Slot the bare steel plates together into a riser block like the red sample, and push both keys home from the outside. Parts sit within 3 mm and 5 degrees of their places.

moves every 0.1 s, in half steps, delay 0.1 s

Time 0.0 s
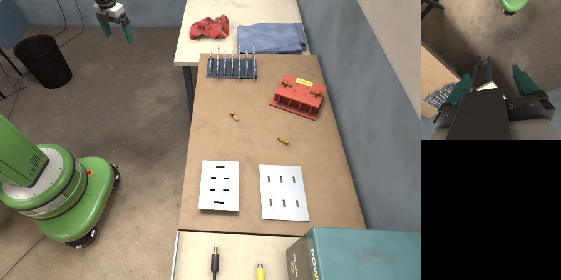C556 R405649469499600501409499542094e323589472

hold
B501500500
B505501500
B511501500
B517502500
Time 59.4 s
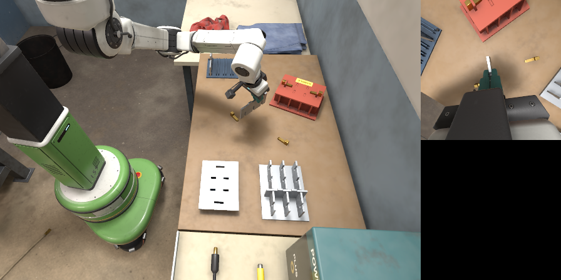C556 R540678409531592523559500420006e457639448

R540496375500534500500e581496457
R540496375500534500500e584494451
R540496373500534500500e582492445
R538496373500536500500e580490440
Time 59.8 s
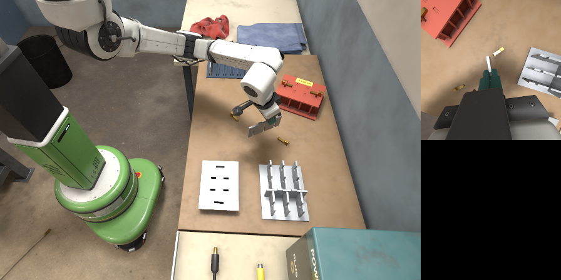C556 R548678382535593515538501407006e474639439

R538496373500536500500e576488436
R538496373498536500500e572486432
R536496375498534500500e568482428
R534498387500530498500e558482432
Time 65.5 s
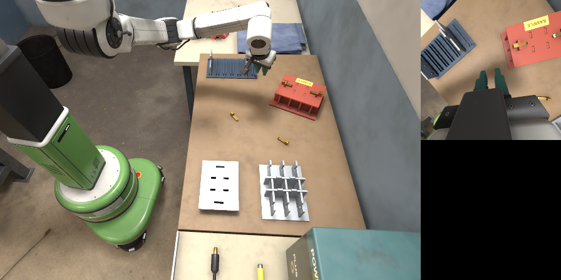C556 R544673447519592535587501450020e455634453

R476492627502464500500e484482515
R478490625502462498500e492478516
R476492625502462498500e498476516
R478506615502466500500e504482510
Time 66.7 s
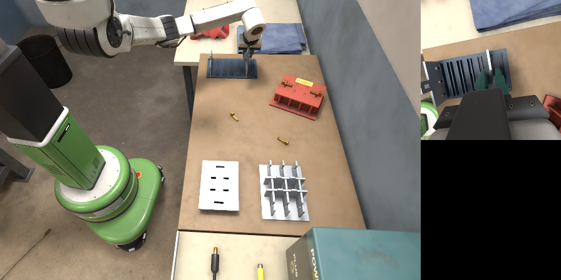C556 R536691494501591541600501495020e453634453

hold
hold
R500502496498500498500
R498504494498500498480
R498504496
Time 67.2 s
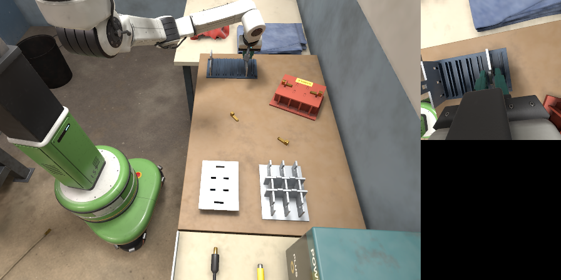C556 R536692493502591541600500495020e453634453

hold
hold
hold
hold
hold
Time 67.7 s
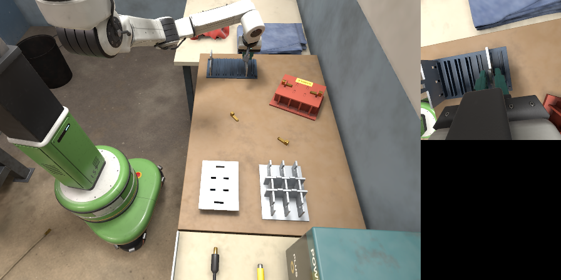C556 R536693493502592540600500495020e453635453

hold
hold
hold
R500494500
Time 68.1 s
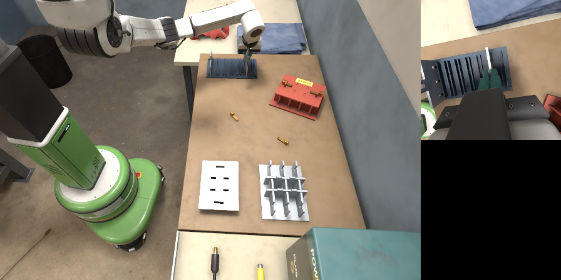C556 R536693493502592540600500495006e453635453

R500474500
R500450496
R503424474500506498500
R506412446500514498500
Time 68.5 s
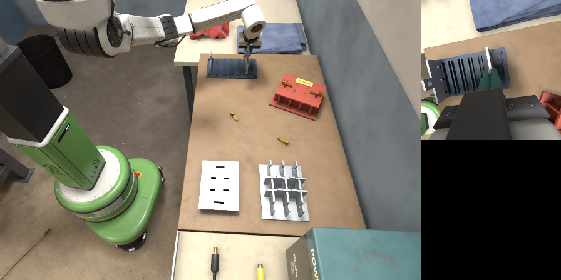C556 R536686492503592540600500494006e452633454

R511432410500524500500e488492508
R516464382500530500500e494504498
R516488366500534500500e500516490
R516494362500534500500e506520486
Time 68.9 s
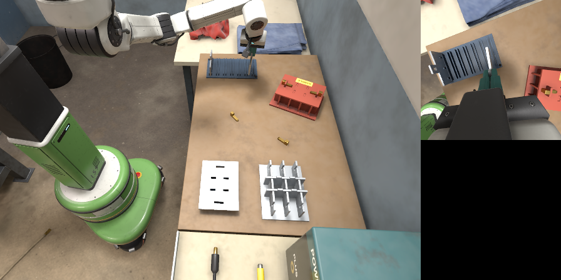C556 R538675472511591539597499477006e450632455

R516496362500534500500e514518484
R516498362500536500500e523516481
R516498362500536500500e531514481
R516496362500534500500e539512479
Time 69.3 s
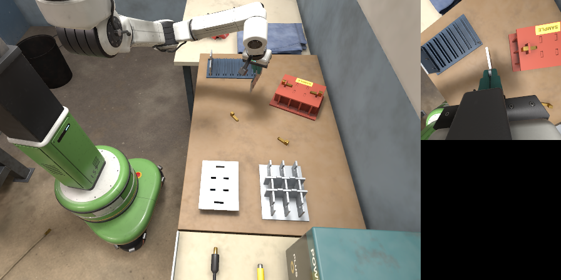C556 R542674444520591535588499453006e452636452

R516496362500534500500e545510475
R516496362500536500500e551506472
R514496364500536500500e555504468
R514494364500534500500e561504464
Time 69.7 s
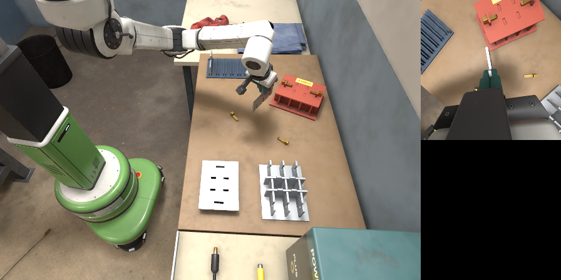C556 R545674415528591529573499432006e461638447

R514494364500534500500e565502460
R516496362500534500500e569500454
R516496362500534500500e570496448
R514496362500536500500e570496442
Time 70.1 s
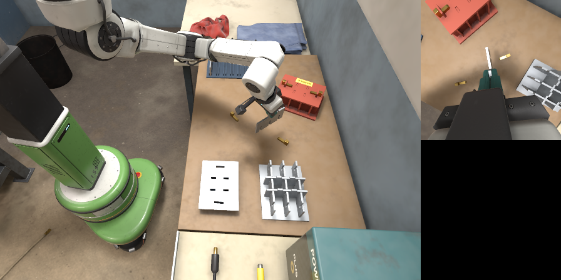C556 R548674386534591522555500416006e475639438

R514494364500536500500e568494438
R514494364498534500500e566492432
R514494362498534498500e564488428
R514496364500534498500e562486422
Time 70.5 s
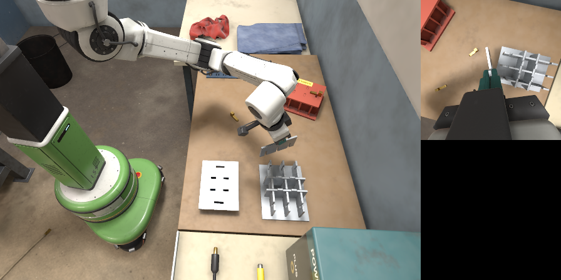C556 R551673357538592512532499405006e490637425

R514496364500534498500e559484418
R512496366500534500500e553482416
R512498374500532500500e545482417
R511502392500528500500e532486427
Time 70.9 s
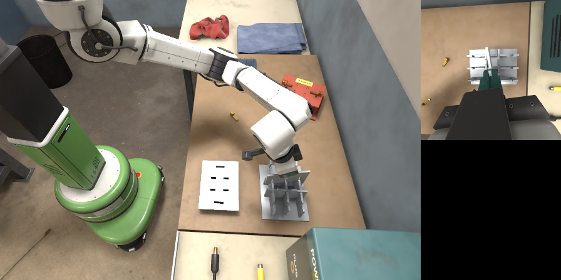C556 R553673329540592503507500400006e502634407

R508510428500520498500e517494453
R503518464498510498500e505502478
R502512490e498506494
R500504498500500500500e498502498
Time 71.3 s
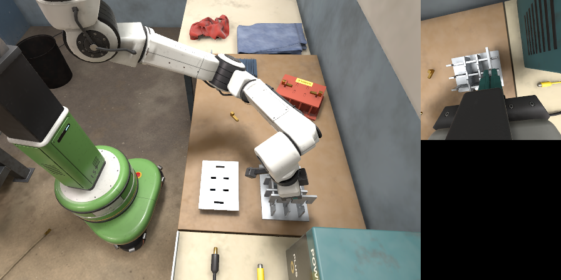C556 R555676315541591498495499400006e506633396

R500498500
hold
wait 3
R500496502
hold
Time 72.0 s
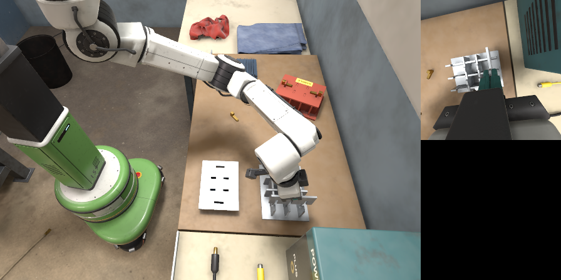C556 R555676315541591498495500400006e506633396

hold
hold
R498504502
R496514502500502500500
R498526500
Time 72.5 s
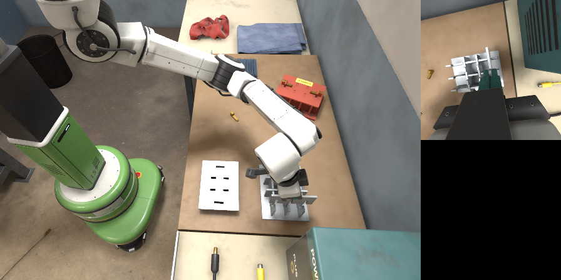C556 R555676316541591498495500400006e506633396

R498536500
R498544500
R500544502
R500540500
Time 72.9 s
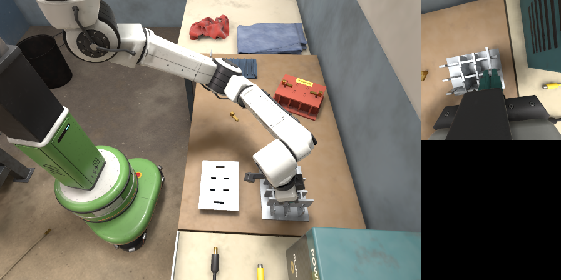C556 R555684316541591497495500400006e504637396

R500534500e494510498
R498524500e498504498
R498514500
R498506500
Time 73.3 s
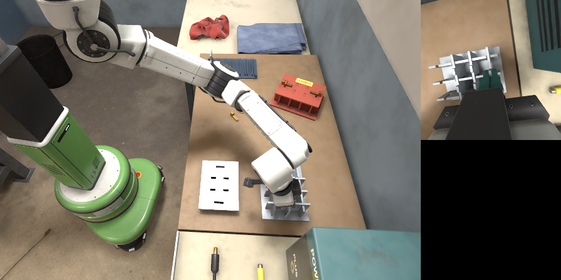C556 R555692316541591498495500400006e502639395

hold
hold
R500498500
hold
hold
hold
R500500500500500500514
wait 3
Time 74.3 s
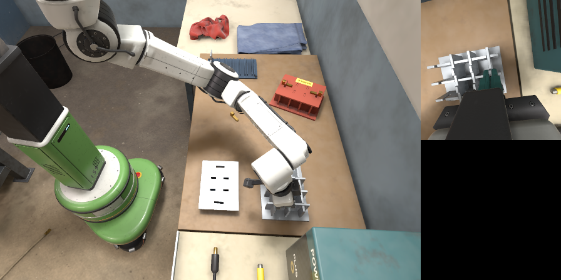C556 R555692316540591498495500400006e502639395

hold
hold
R500490500
R498472500
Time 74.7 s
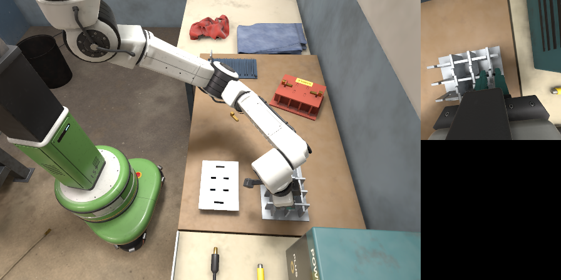C556 R555692316540591498495500400020e502639395

R498446504
R496418512500496500500
R489414536500490500500e513470528
R474446577500480502500e490490558
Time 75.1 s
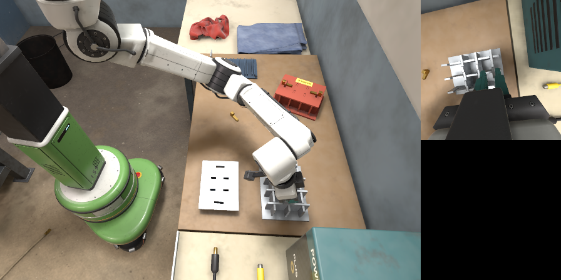C556 R554680318541591498496499400020e504636397

R464478613500472502500e463512583
R458496625500470502500e445522588
R456498627500468502500e437522588
R456498629500468502500e431520584
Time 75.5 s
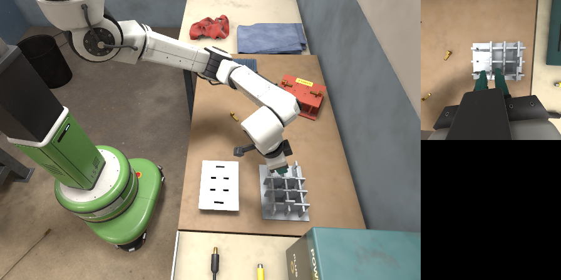C556 R547675340540592505515499401020e498637412

R456498629500468502500e425518582
R458498627500468500500e427504582
R458498627500466500500e433478590
R456498629500466502500e439452596
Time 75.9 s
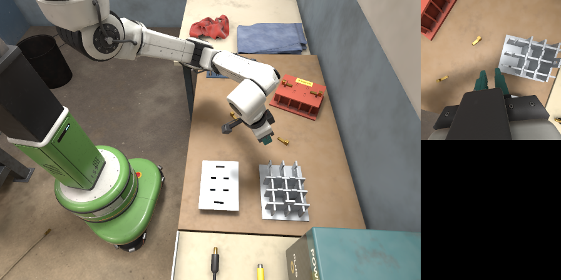C556 R538674367537592513537498407020e483640430

R454498629500468504500e427460588
R456498627500468502500e410480571
R456496627500468502500e400492557
R456496627500468502500e398490551
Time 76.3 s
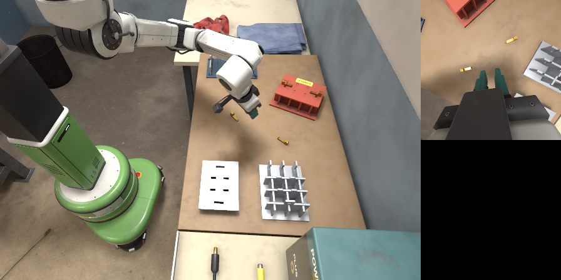C556 R529673393533592521558498419020e467633448

R456496627500468502500e399488543
R456496625500468502500e399486537
R456496625500468502500e403486527
R456496625500468502500e407486521
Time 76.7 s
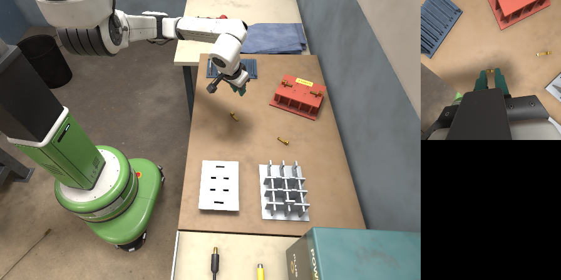C556 R520673420526593527575498434020e445631457

R456496625500468500500e411484515
R456496625500468500500e418484509
R456496625500468502500e428484506
R456496625500468502500e440486502
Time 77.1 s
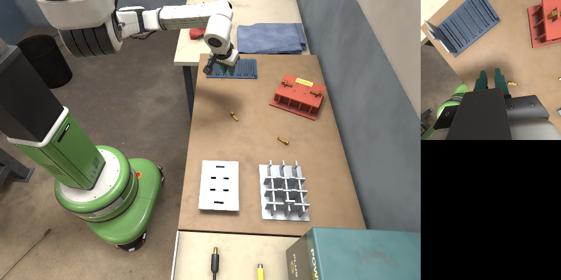C556 R511672446519593532588498453020e426628461

R454496623500468500500e446486500
R454496623500468500500e454484501
R456496623500468500500e464484501
R456496623500470502500e474484503
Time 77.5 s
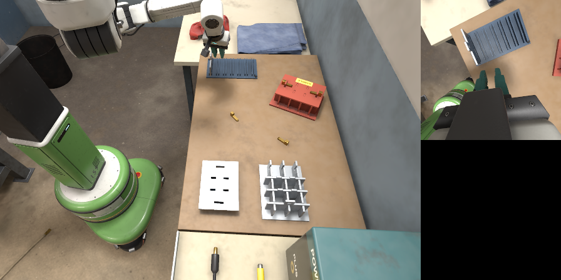C556 R502671473510593535597499475020e414624461

R458510613500472502500e482494499
R467546587500478500500e490514492
R480578555500486500500e499542478
R493588524500494500500e505550474
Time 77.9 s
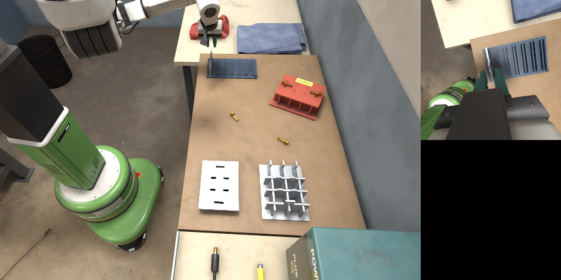C556 R494677494503594535600499493020e410624461

R500578504e505540478
R500560496
R500536496
R502516498
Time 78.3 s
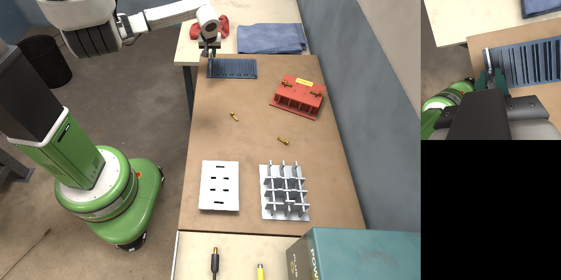C556 R493692496502594535600500495020e411632456

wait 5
R500500498
hold
hold
hold
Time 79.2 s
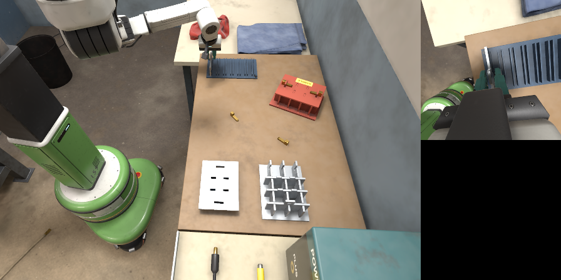C556 R494693495502594535600499495020e411633456

R498498500502498500500
R496496502502498500480
hold
hold
hold
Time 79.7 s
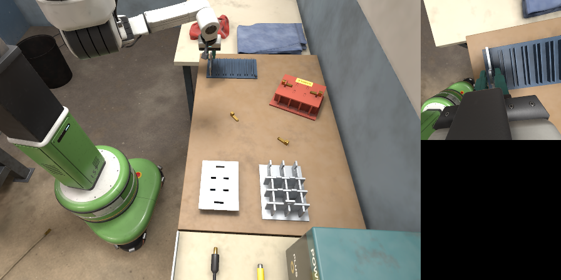C556 R493693495502593536600500495016e411633455

hold
hold
R500496500
R500476500
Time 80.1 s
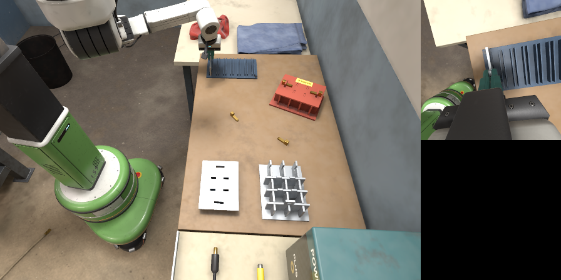C556 R493693496502593536600500495006e411633455

R500452496500502500500
R509424478500508500500e497468518
R519412455500514500500e501462522
R536432421500524500500e511476516
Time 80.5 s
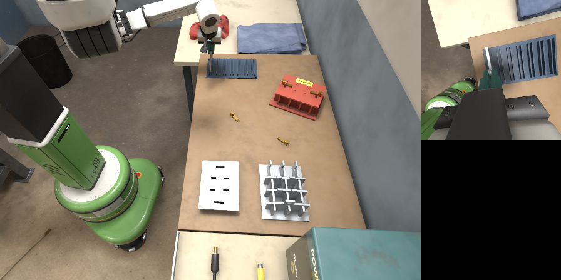C556 R494682492503593536600500492006e410630457

R549466393500532500500e522496507
R556488380500536500500e532506503
R556494378500538500500e540508503
R554496378500538500500e548508501
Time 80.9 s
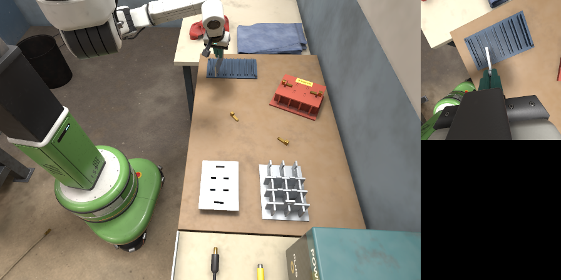C556 R504675471511593534595500469006e414627460

R556496378500538500500e558508502
R556496378500538500500e566508500
R554498378500538500500e574510496
R554496378500538500500e580508494
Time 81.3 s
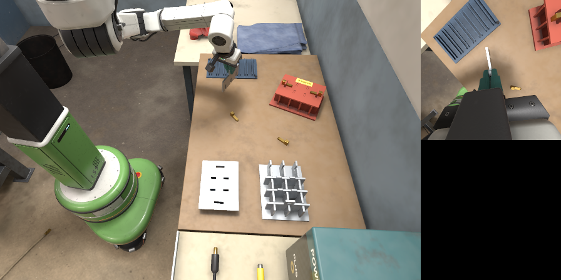C556 R516675445520593530583500444006e426629460

R554496376500538500500e588506489
R554496376500538500500e593504485
R554496378500538500500e597504477
R554496378500538500500e599504471
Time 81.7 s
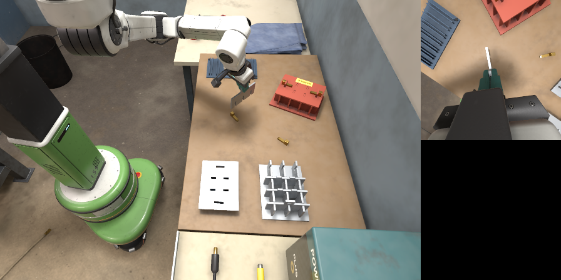C556 R527674419527593524564501424006e445630457

R554496376500538500500e599502465
R552496376498538500500e599498457
R552496378498538500500e598496451
R552496378500538498500e596494445
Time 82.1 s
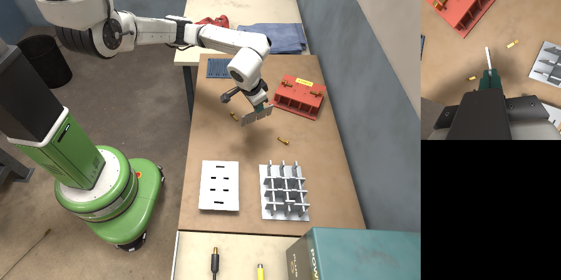C556 R538674393532594515541500409006e466631450

R552496376500538498500e592492439
R552494378500538500500e588488433
R552496380500538500500e582486429
R547498389500534498500e570486432
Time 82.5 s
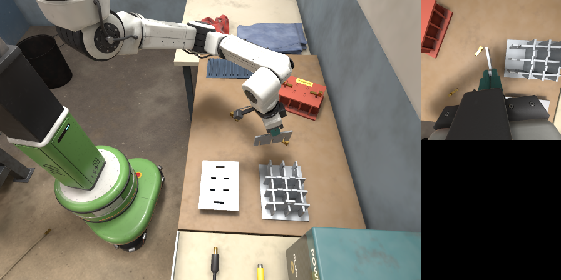C556 R549674367535594506514501401006e485629437

R541502405498528498500e556490440
R528510437498520500500
R515518468500510500500
R504512490
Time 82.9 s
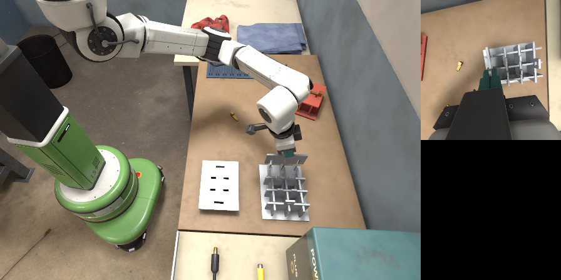C556 R556676349535594499496500400006e497628424

R500504500
hold
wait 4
R500496502
hold
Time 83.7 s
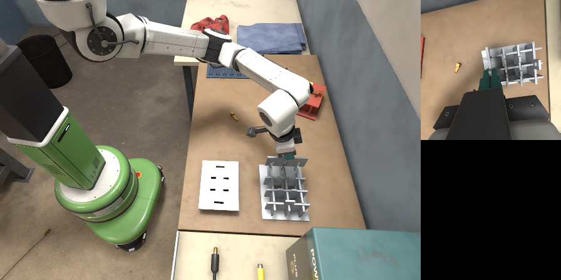C556 R557677349536593499496500400006e498628423

hold
hold
R500510500498502498500
R500524498
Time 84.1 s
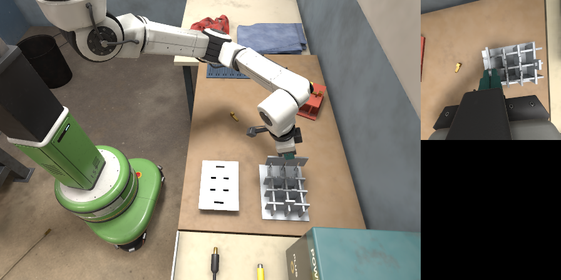C556 R557677349536593499496500400006e498628423

R498538500500502500500
R498546500
R498550500e488518496
R500546500e490516496
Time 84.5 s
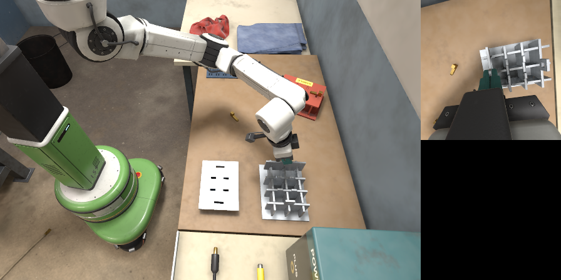C556 R557686349536593498495500400006e495632423

R498532500e492512498
R498520500e494510498
Re498504500
R500504500
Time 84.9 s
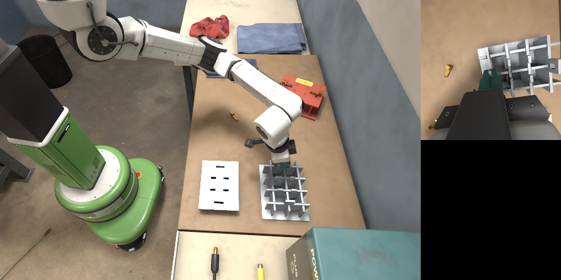C556 R557692349536593498495500400006e493635422

hold
hold
R500498500
hold
hold
hold
R500500500500500500514
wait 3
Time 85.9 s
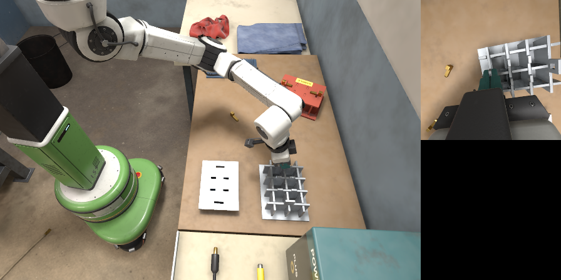C556 R557692349536593498494500400006e494635422

hold
hold
R498492500
R498472500
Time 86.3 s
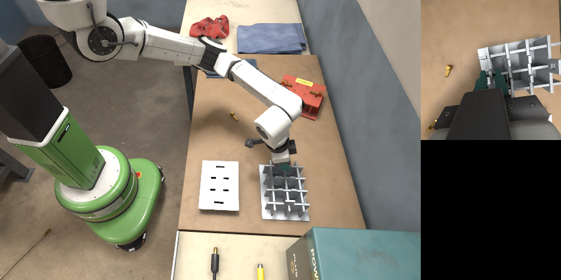C556 R557692349536593498494500400020e494635422

R494446494496498498529
R479422475488492494500
R455420455478482487500e492506506
R430444430467472481500e472538495
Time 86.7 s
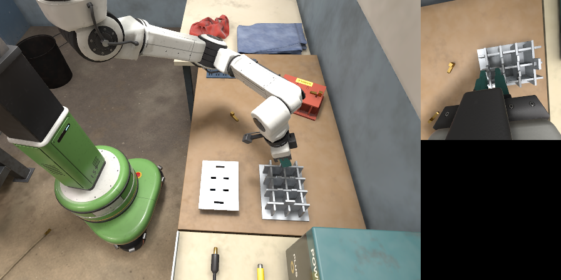C556 R554680345539592494498494400020e494633423

R413474413459466477500
R407488405455464475500
R407490405455462475500e432592450
R407490407455462475500e428588440
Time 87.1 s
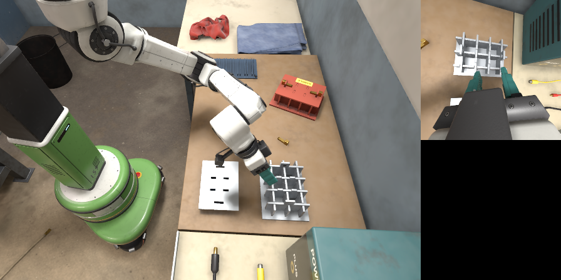C556 R536674328557580480519464409049e485646419

R407490407455462475500e424584432
R407490409455462473500e424576424
R407488409455462473500e427564418
R407488411453464473500e427554412
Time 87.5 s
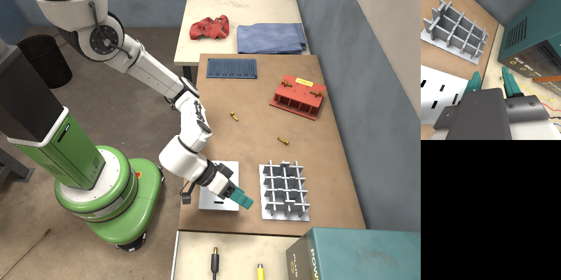C556 R516673309576560475531433433049e469664405

R407488413453462473500e421548405
R407488415455462473500
R407488417455464475500
R408488423457464475500
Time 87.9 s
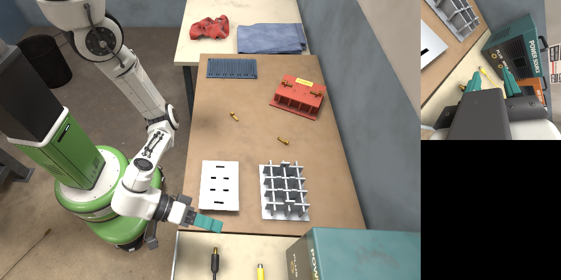C556 R496670290591537481530410469049e452674385

R420490433463468477500
R440492450473478481500
R463494469484486488500
R484498488
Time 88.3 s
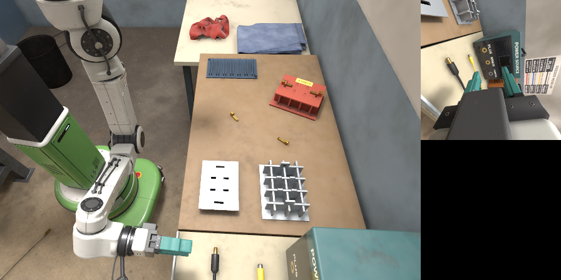C556 R481668278598520493520402497049e424676366

R496500498498498498500
hold
R502500500
hold
B499504500
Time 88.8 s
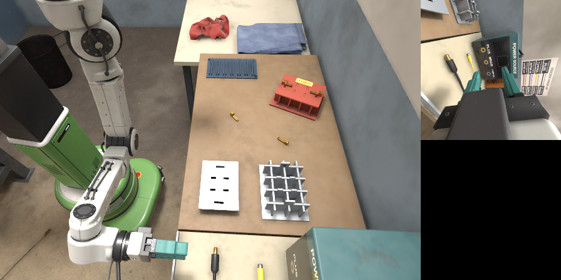C556 R480668277598518495518402499049e420676364

B498512500
B496521500
B495530500
B494537500
